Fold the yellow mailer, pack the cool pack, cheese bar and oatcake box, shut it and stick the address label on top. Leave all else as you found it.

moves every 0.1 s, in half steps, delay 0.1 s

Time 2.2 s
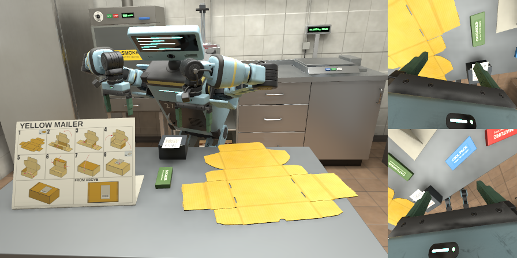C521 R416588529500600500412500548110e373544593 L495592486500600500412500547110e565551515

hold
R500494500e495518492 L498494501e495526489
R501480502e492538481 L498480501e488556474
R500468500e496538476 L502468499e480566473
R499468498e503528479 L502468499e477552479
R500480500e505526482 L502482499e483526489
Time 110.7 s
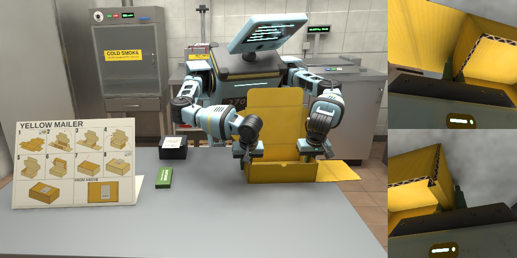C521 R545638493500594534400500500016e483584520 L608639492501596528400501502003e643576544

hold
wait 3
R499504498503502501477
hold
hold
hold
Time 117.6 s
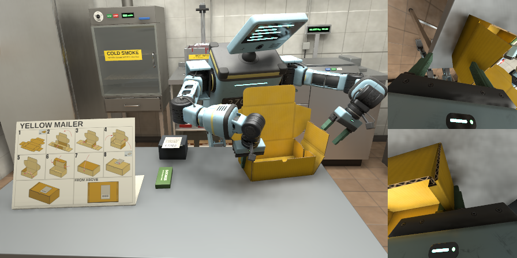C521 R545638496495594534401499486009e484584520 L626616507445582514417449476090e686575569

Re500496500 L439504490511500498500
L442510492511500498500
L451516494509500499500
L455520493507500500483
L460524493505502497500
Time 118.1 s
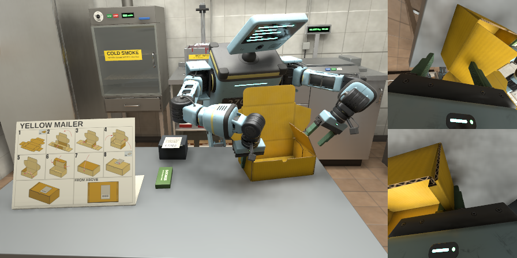C521 R545638496495594534401499486009e484583520 L612618505446581521417452472071e677575561

L460528493505504492486
L458524494504504488500
L459524496503506483500
L472524497502510475500
L487526499504512466490
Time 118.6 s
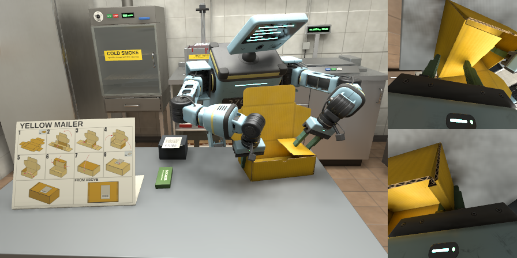C521 R545638496495594534401500486009e484583520 L602624503458587526410465475057e666575553

L497530499505514463500
L497536499505514463491
L502544499505512468500
L502554499502510475497
L506560501502506484500
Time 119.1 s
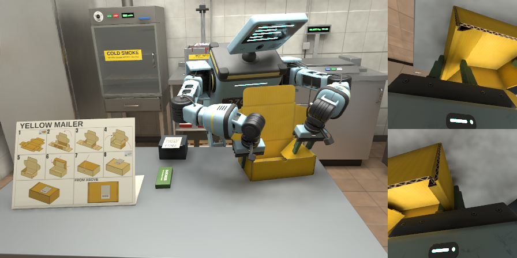C521 R545638496495594534401499486009e484583520 L603631503491594533401496484038e653572547

L507556503502504492500
L506536501
L503514498
L502506499500500500500
L503506498500500500463
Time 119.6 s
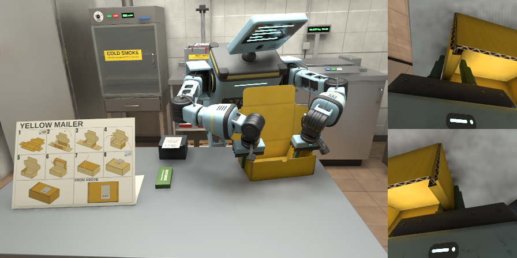C521 R545638496495594534401499486009e484583520 L604639503495594534401500486037e651576546

L507504500
L510500501
L510498501e502492499
L506498501
L501496502
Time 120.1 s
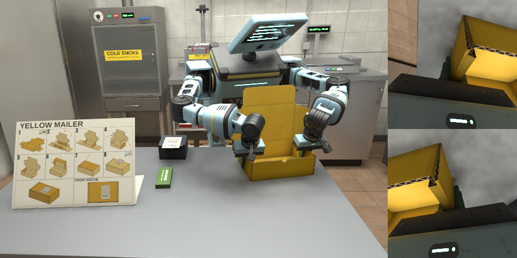C521 R545638496495594534401499486009e484582520 L607638504496594533401501487009e653574547

L503492501
L504492499
hold
hold
L500508500503500505507
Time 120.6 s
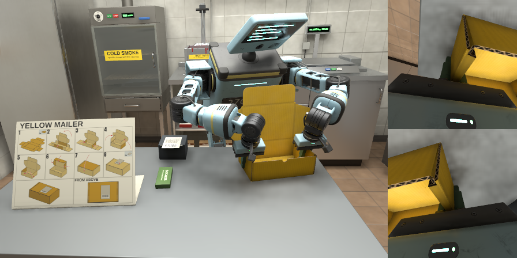C521 R545638496495594534401500486009e484582520 L607638504497594533401502487009e653573547

L500518500
L499522503
L501528504504498502507
L501536504
L500542507504500502507
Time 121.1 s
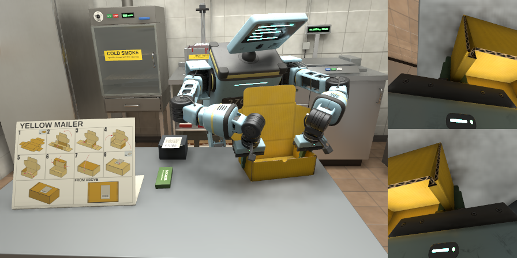C521 R545638496495594534401500486009e484582520 L607639504496595532401501487010e653575547

L499546510
L499550513
L500550514
L498548516
hold
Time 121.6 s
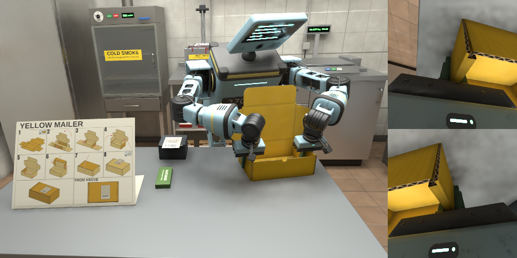C521 R545638496495594534401500486009e484582520 L607640503497596528401501487010e654575547

hold
L499548517515498505510
L499548517515498505506
L499550517
hold
hold
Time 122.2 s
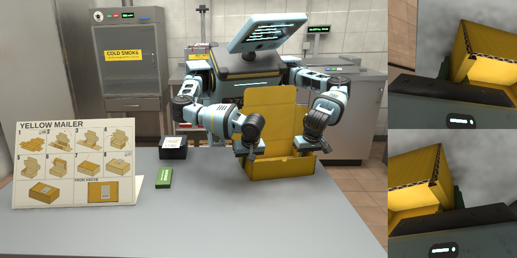C521 R545638496495594534401500486009e484582520 L607641503495596526401499487016e655575548

hold
hold
L501516516520500501509
L499484510
L499444506
L500406500
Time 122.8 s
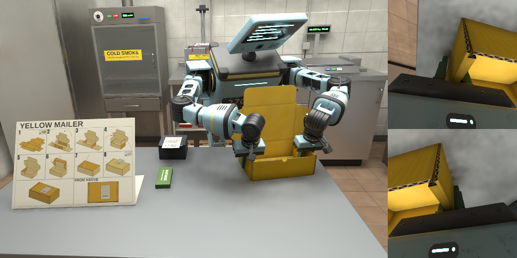C521 R545638496495594534401500486009e484582520 L607638503495595531401499487025e654573547

L510394501502500499500
L528404506496500498500e526440514
L558432519489498498500
L586460530481496496500
L601474534476498496500
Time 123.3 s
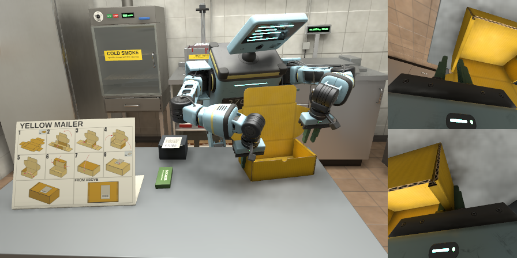C521 R545638496495594534401500486009e484582520 L615615506496596527401500486025e667560554

L602476536473498496500
L601478537473498496500
L601478537476498496500e583486591
L601478537476498496500
L601478537475496495500
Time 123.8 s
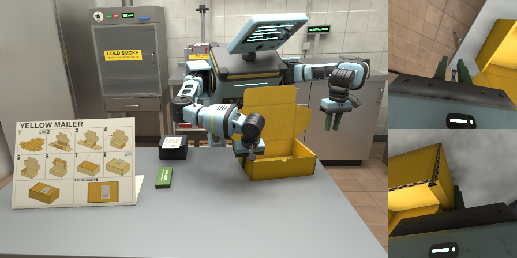C521 R545638496495594534401500486009e484582520 L643608517499600502401500484025e692557578

L601478534475496495500
L596478533478498495500
L559488521486500497500
hold
hold
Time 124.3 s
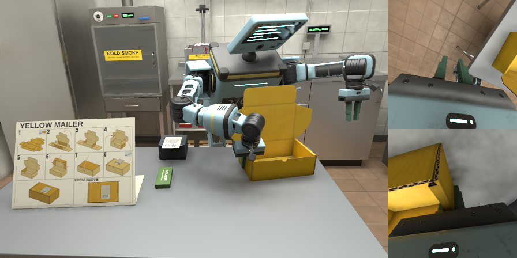C521 R545638496495594534401500486009e484583520 L664603525503599483402500482025e702560598

L499502498
R499508506503502501500
R498502525503522501500
R497498550503544501500
R498496559502554499500
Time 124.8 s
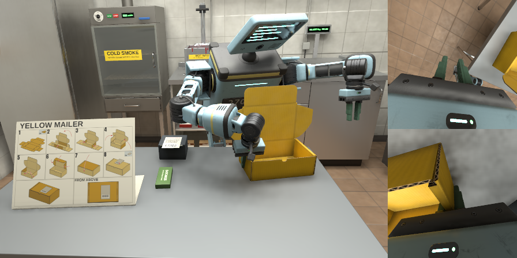C521 R545638500498594534400499497009e478583522 L664603524503599484402500482025e702560598

R504496557502556499500
R510496556502556499500
R516498554502554499500
R521500551502554499500
R526498547502554499500
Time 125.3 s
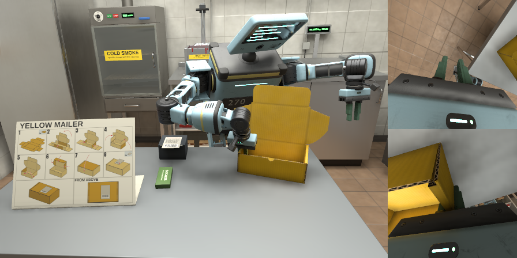C521 R548638515516594531412500547009e466586526 L664603524503599484402500482025e702560598

R530498542502554499500
R535500539502554499500
R539502534500556500500
R543500529500556500500e505500497
R545500525500554500500e516500492
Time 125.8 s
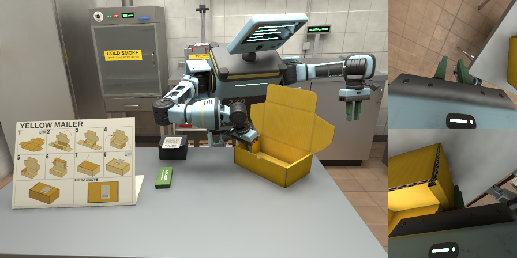C521 R556638525529594519447500585009e464587527 L663603525503599484402500482025e702560598

R548500519500554500500e526504488
R549500513499554498500e535506487
R550500508499554498500
R550500501499554498500
R550500496500554500500
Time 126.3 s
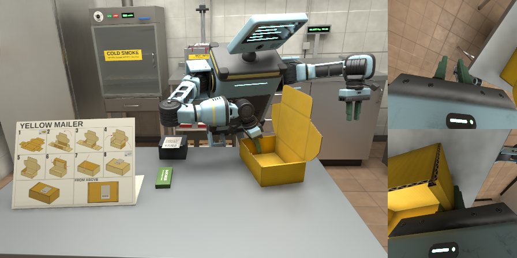C521 R570638529535594502495500600009e474589524 L663603524503599484402500482025e702560598

R550498489500554500500
R548500483500556500500
R545500478499556498500
R543500474499554498500
R541500468500554500500e562500493
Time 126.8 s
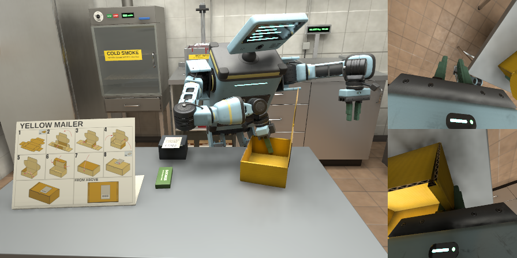C521 R583638525532594484545500589009e490591521 L664603525503599484402500482025e702560598

R538500463500554500500
R534500457498554501500
R528500455498554501500
R523500451499554498500
R518500447499554498500
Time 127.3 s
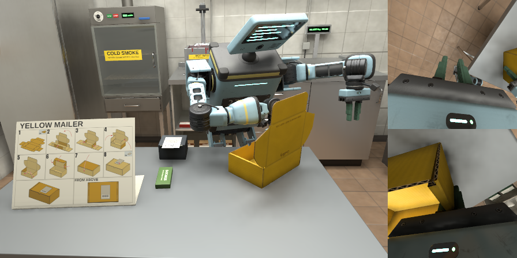C521 R592638514520594471583499556009e505592520 L664603524503599484402500482025e702560598

R514506445500554500500
R509510449498552501500
R503510467498532501500
hold
hold
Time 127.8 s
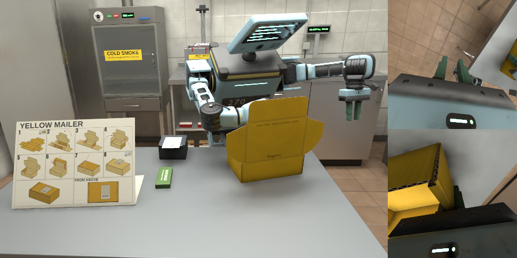C521 R595638503507594466598500519009e514592521 L664603525503599484402500482025e702560598

hold
R498506497498502501515
R498496497
R498456501
R496414505500498500500
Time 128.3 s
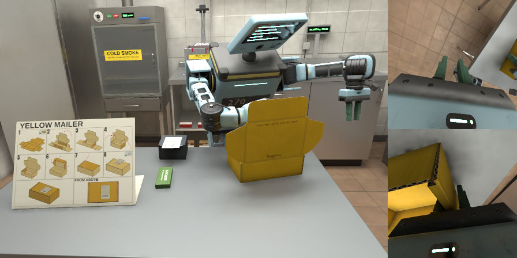C521 R594637503506594466598500518024e514590521 L663604524503599484402500482025e702560598

R487394506500496500500
R470404505501492502540e475442488
R437436505503486505540e439440487
R408468505507478507540e408458491
R392482506508476509535
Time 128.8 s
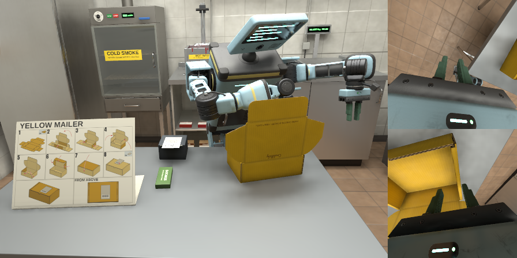C521 R585615504507594467597502526060e502576518 L664603525503599484402500482025e702560598

R390486507509476511500
R393486508509474511500
R393488508509474511500
R390486507507474510500
R389486506507476510500
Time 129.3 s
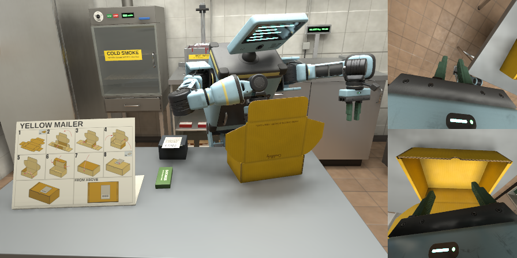C521 R556610506505597475588508548088e475575522 L664603525503599484402500482025e702560598

R390486507508476509500
R392486506509476511500
R392488506509476511500e413486550
R392488506508476509500
R390490507507474510500
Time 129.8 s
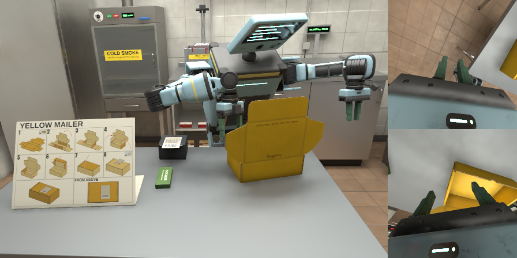C521 R526607507501599483574511567088e450572534 L664603524503599484402500482025e702560598

R390494507507474510500
R392500506508476509500
R392506506508476509500
R392512506508476512500
R392516506508476512500
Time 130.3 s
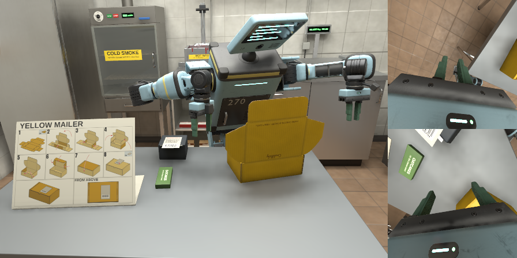C521 R497606509496599489555511583088e432572553 L663603524503599484402500482025e702560598

R392520506507476510500
R395522507507474510500
R395524507507474510500
R393524505508476509500
R393524505508476509500
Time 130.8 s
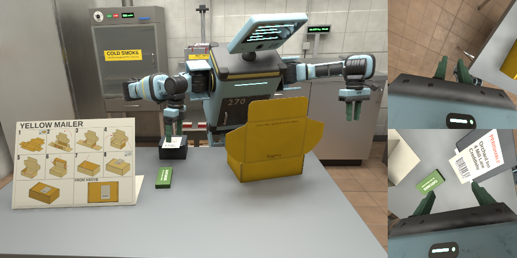C521 R468612510489599494533510594088e422572572 L663603525503599484402500482025e702560598

R395524507507476510500
R395524507507476510500
R393524508507474510500
R395526507505474508500
R393524505507476510500e491496537
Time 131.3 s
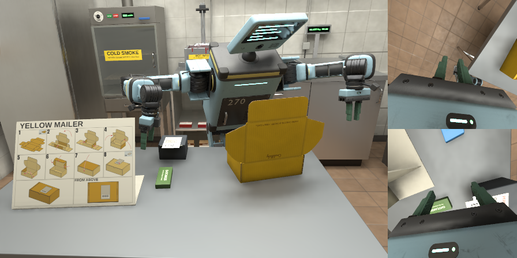C521 R439619512481598497510505599088e418569585 L664603525503599484402500482025e702560598

R393524505507476510500e495498529
R401522505505476508500e496496524
R438514504504486507500e498496516
R478504503e499500506
hold
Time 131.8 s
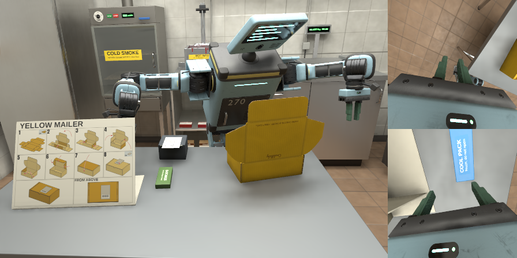C521 R417624513475597499493499600088e417568590 L663603525503599484402500482025e702560598

R502498499498500501500
hold
B500499499
B501495492
B503487481
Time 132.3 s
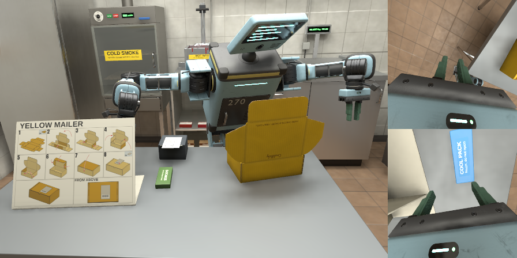C521 R416624514475597498493500600088e416568591 L663603524503599484402500482025e701560596

B504480471
B504478470
B503483476
hold
hold
